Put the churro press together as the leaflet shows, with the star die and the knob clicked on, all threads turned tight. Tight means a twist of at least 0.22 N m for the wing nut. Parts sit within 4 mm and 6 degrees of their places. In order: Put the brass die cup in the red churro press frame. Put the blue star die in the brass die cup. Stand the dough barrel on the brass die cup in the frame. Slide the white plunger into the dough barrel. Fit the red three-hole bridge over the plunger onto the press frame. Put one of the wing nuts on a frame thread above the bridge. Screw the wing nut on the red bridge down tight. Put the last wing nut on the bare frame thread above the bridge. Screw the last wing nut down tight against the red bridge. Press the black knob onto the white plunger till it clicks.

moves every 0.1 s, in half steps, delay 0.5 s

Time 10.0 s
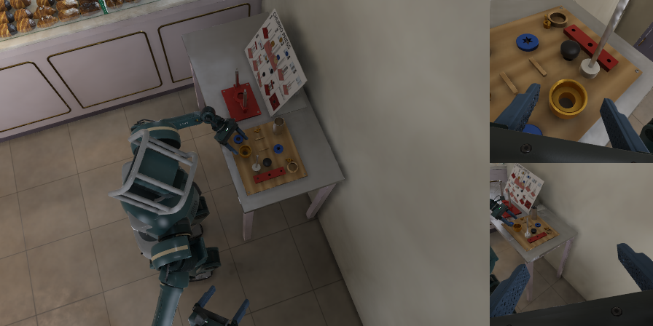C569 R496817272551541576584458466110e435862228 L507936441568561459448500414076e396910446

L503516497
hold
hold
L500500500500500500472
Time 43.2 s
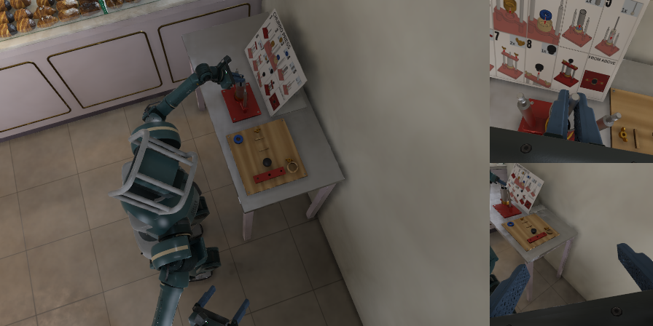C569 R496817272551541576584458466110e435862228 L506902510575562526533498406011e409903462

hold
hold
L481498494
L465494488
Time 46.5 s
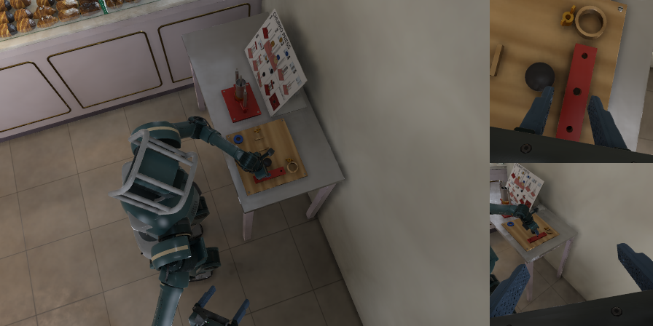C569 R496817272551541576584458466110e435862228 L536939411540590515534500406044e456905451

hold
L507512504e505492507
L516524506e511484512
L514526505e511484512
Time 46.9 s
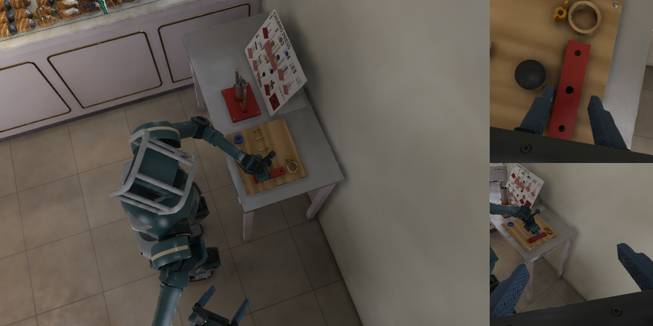C569 R496817272551541576584458466110e435862228 L536939410540591514534500406044e457905451

L509524502e508490509
L504522501e503494508
L502522501e502494507
L500520500
L500518500
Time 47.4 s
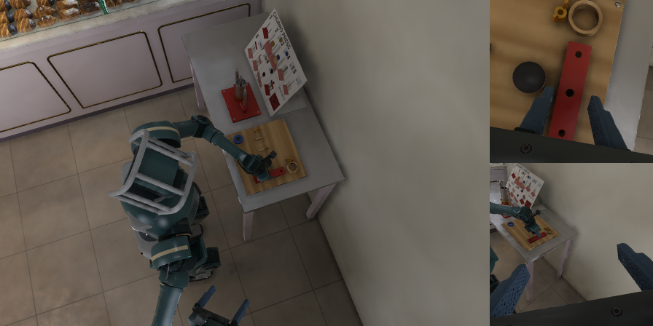C569 R496817272551541576584458466110e435862228 L538942411540591514534500406044e459903452

L500512500
hold
hold
L500500500500500500482
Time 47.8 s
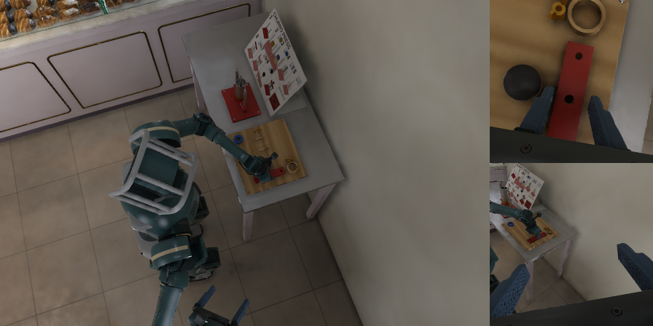C569 R496817272551541576584458466110e435862228 L539947411540591514534500406044e459902453

hold
hold
hold
hold
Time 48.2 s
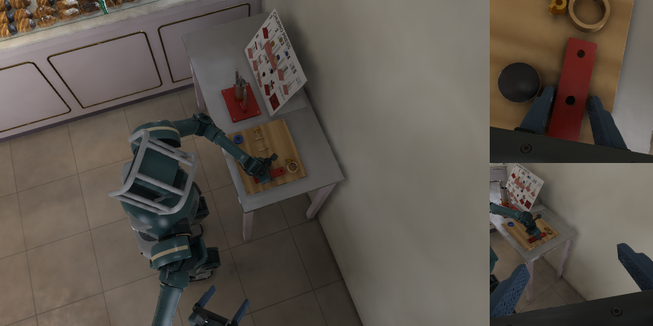C569 R496817272551541576584458466110e435862228 L539949412540591514534500406044e459902453

hold
L500480500500502500500
L500458500500506500500
L499436502500516500500
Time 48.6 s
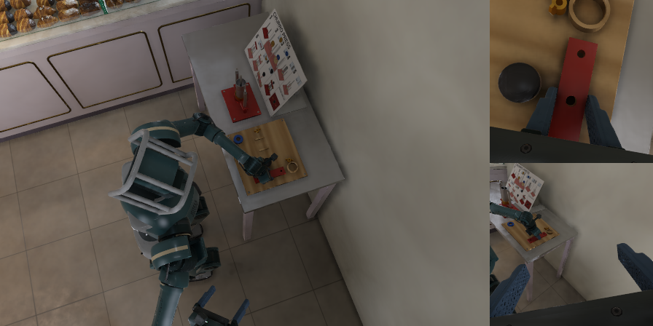C569 R496817272551541576584458466110e435862228 L539949412540591514534500406036e459902453

L492426509500526500500
L479430533500532500500
L465442555500534500500
L454450571500536500500
L450452576500538500500
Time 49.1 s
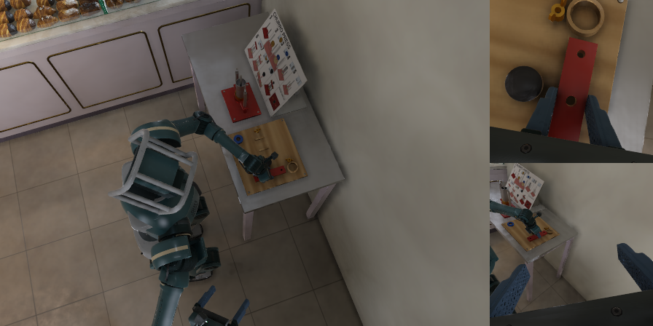C569 R496817272551541576584458466110e435862228 L539940412541591511526500403036e460899456

L448452577500538500500
L448452577500538500500
L448454577500538500500
L450454578500538500500
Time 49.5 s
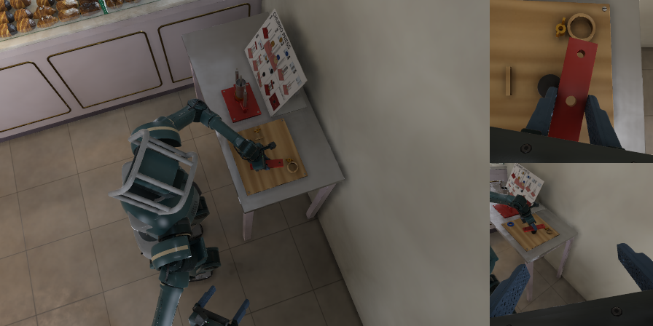C569 R496817272551541576584458466110e435862228 L532929422542591502504500400036e451890470

L453454581500538500500
L456454584500538500500
L463456585500538500500
L467456589500540500500
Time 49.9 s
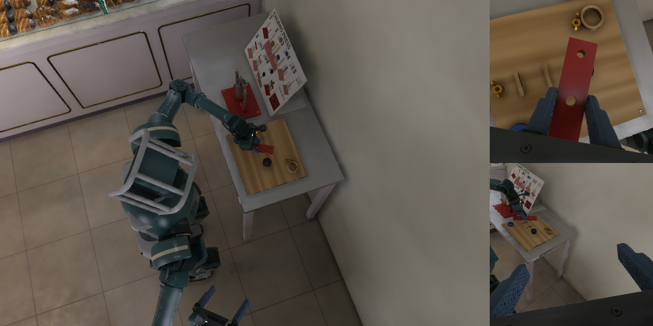C569 R496817272551541576584458466110e435862228 L521919438541591490476500403036e434875483

L470458591500540500500
L473458594500540500500
L475458592500538500500
L475458592500538500500
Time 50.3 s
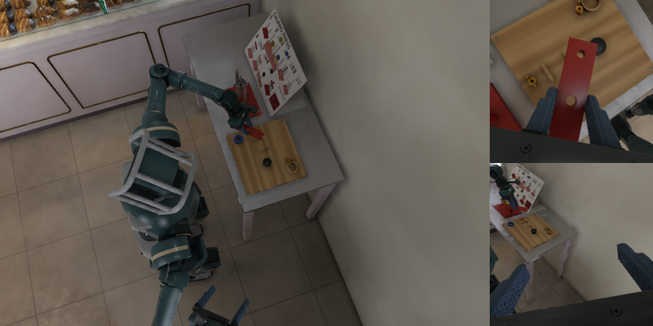C569 R496817272551541576584458466110e435862228 L512910456537591479450500413036e418858488

L473460594500540500500
L475460592500540500500
L476462591503538500500
L477466584503534500500
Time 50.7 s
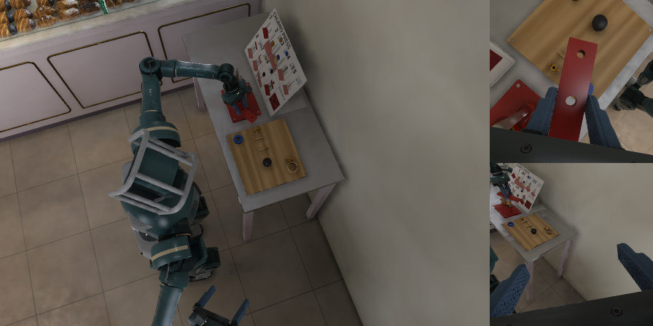C569 R496817272551541576584458466110e435862228 L505900478528590468426500433036e414852489

L481474564502526501500
L489482543502518501500
L493492523502510501500
hold
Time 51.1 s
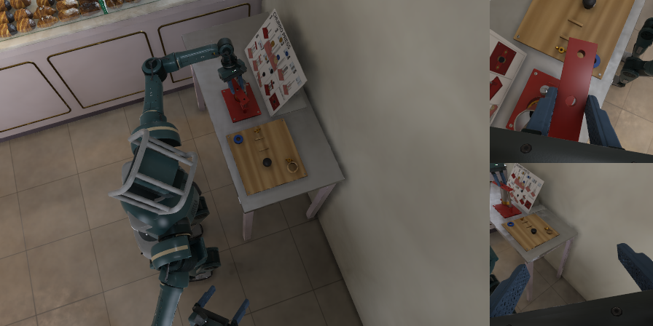C569 R496817272551541576584458466110e435862228 L500892495520590462411500454036e419855489

hold
L501500498
hold
hold
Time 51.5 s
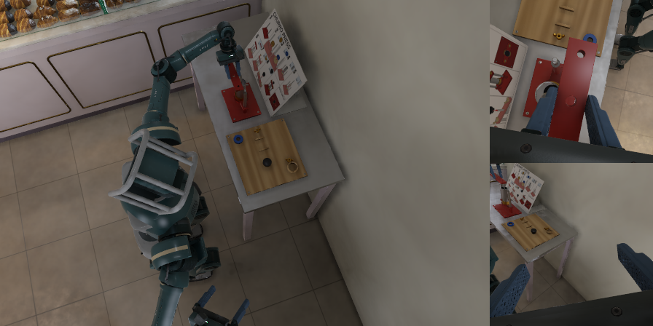C569 R496817272551541576584458466110e435862228 L497888506514590460406500467036e426857489

L519500506
L536502510
L539506510503500500500
L532508509
L517512507
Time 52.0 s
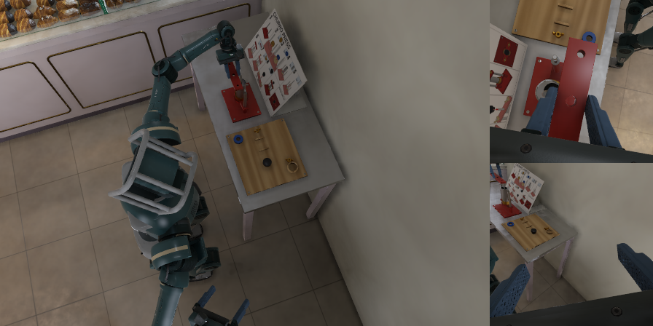C569 R496817272551541576584458466110e435862228 L497888506514591460406500467036e427857489

L507516504
L502522501
L501524498
L500524500
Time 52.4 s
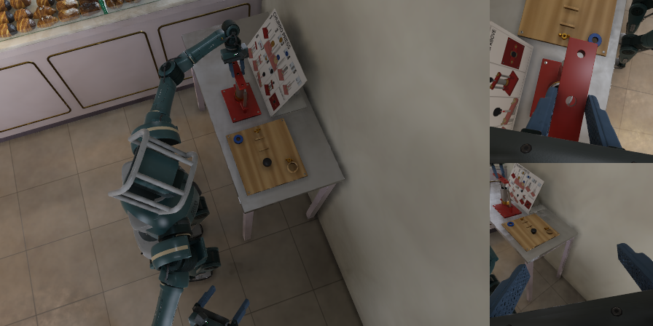C569 R496817272551541576584458466110e435862228 L503889507514591461405500467036e435858488

L500524500
L500522500
L500520500
L500522500
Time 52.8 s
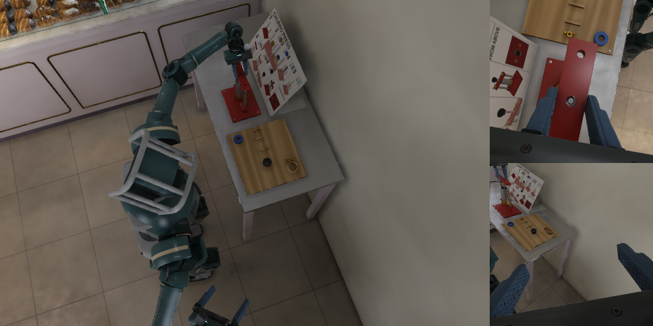C569 R496817272551541576584458466110e435862228 L505893508514591461406500467036e436860488

L500526500
L500528500
L500524500
L498514499
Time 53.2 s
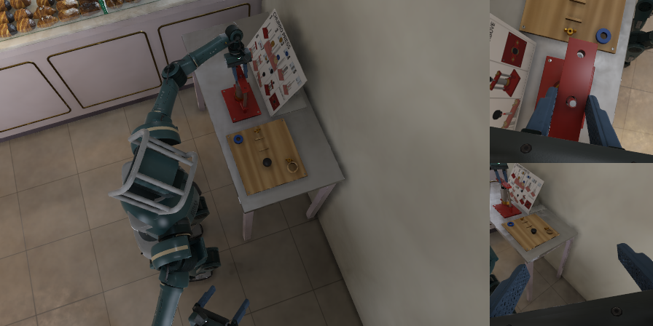C569 R496817272551541576584458466110e435862228 L505898508514591461406500467036e436861487

hold
hold
hold
L500504500500500500516
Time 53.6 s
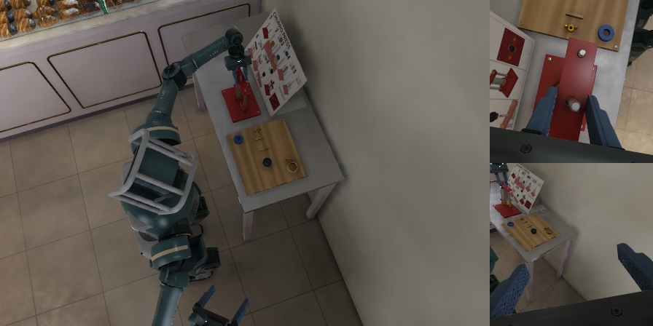C569 R496817272551541576584458466110e435862228 L505904508514591461406500467036e435863487

hold
hold
hold
hold
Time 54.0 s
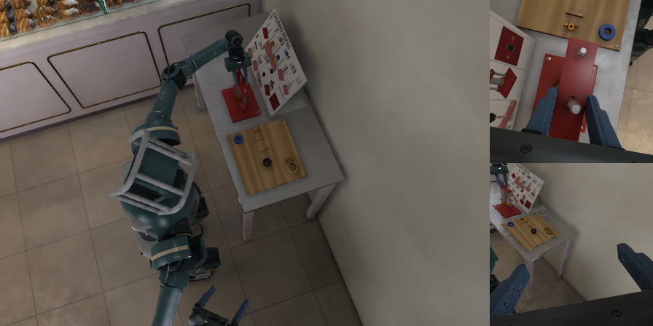C569 R496817272551541576584458466110e435862228 L505905508514591461406501467036e435863487

hold
L500480500
L500462500
L501448498
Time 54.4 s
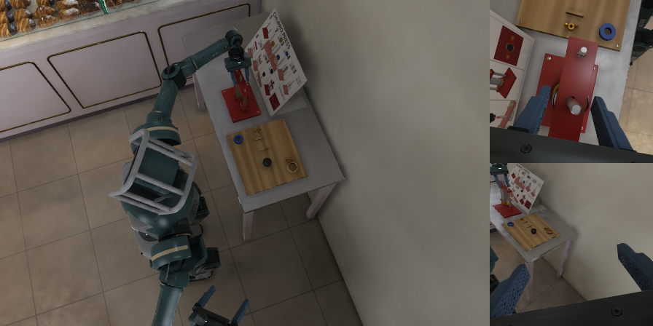C569 R496817272551541576584458466110e435862228 L505905508514591461406501467052e435863487

L501448496500498500500
L506462490502492501500
L512480481503486503500
L518496468505476504500
L523504459506468505500
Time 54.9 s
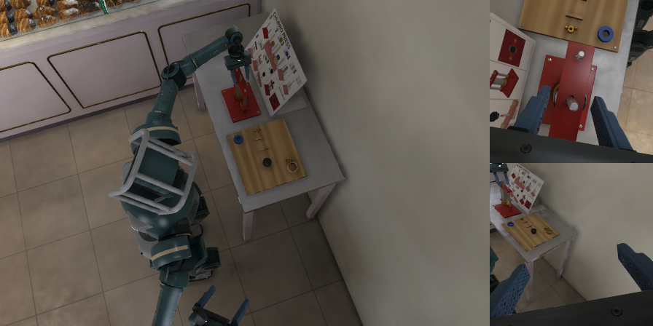C569 R496817272551541576584458466110e435862228 L505897508514591461406501467052e435861487

L524508455506466505500
L525508453506464505500
L525510453506464505500
L525512453506464505474
